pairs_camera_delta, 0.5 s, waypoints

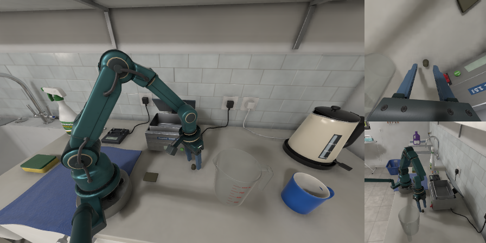R 47 162 486, 14 78 61, -62 -41 67, 42. Camera 429, 0 -85 -52

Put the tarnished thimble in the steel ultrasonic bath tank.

position x=+3 y=+18 z=+14 rotation rx=+0.0 ry=+0.0 rz=-0.1
